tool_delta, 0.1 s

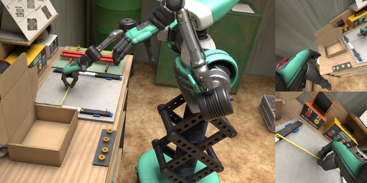R -266 796 1217, -7 100 4, -99 -7 13, 1, tips 15 38 124, 24 53 125, 6 54 125, -10 41 62, -21 40 56. L 27 433 846, 0 100 0, 98 0 18, 96, tips 15 12 123, 21 -106 124, 4 -106 125, -13 -107 122, -28 -104 102. Base. Camera 1701, 5 55 83, 100 -9 0

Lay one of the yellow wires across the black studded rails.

R500500501500500500499t501504499i499499500m500498499r500500500l500500500 L500500500 B500500500
